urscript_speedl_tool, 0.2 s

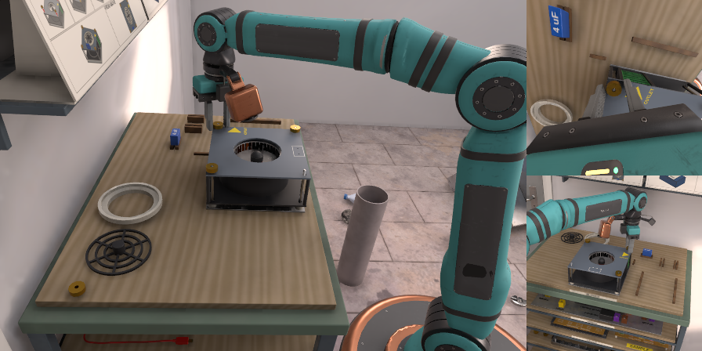R -83 438 865, 0 100 0, 89 0 46, 34. Camera 560, 4 56 83, 100 -7 0

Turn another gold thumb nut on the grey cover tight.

speedl(in_tool([0.000, -0.002, -0.003, 0.00, -0.02, -0.63]), a=5)
rq_move(176)
